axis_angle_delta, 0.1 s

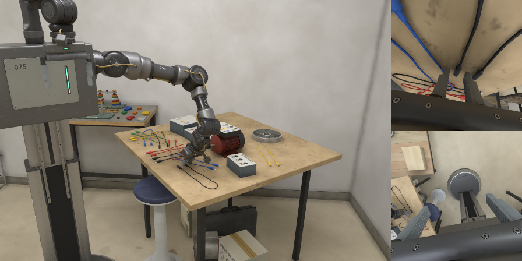R 313 55 524, 0 0 -100, 0 -100 0, 110. L 66 601 24, -57 -6 -82, 9 -100 1, 28. Base. Camera 1322 -104 709, -81 49 -34, 52 86 0

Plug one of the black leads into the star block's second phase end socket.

right position: -0.1 -0.1 0.0; rotation: 0.81 -0.58 -0.12 0.1
left position: 0.0 -0.1 -0.6; rotation: 0.90 0.32 -0.30 0.5
base: 0.0 0.0 0.0
